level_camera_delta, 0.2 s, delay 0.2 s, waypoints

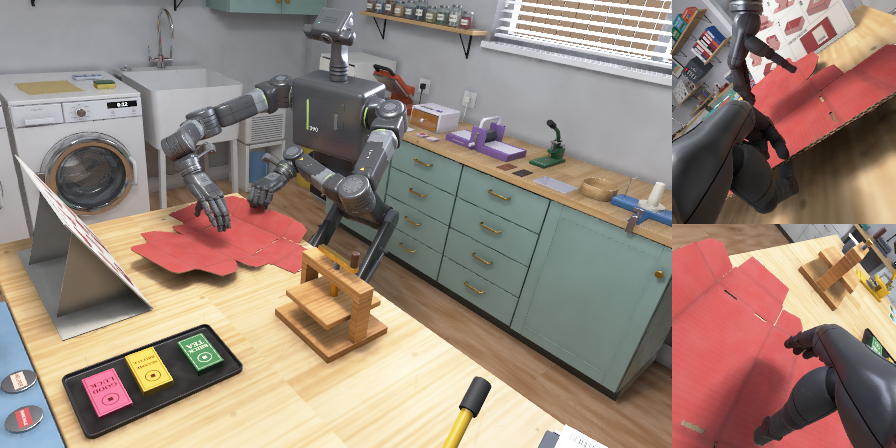R -291 665 1263, 2 100 -1, 83 -2 -56, 96, tips 15 -12 123, 21 106 124, 3 106 125, -13 107 122, -28 104 102. L -190 705 1417, -23 91 -34, 51 41 76, 0, tips 17 -31 108, 20 -46 104, 6 -45 63, -10 -43 56, -22 -42 50. Base. Camera 1522, 4 46 89, 100 -10 0

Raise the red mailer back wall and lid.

R500500500500500499500t517508502i501507497m501503500r500501500 L500501500500500500500t499493493i503511493r500500500l500500500 B500500500
